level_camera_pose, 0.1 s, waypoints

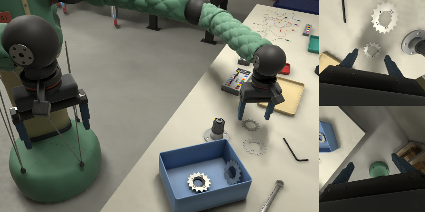R -210 447 450, 0 100 0, -88 0 -48, 110. L 309 647 732, 0 100 0, -100 0 -2, 77. Camera 690, 0 64 77, 100 -1 0
R448612363500600500412500452110 L577662433500600500400500498077

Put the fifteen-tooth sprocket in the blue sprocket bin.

L577663433500600500400500498073
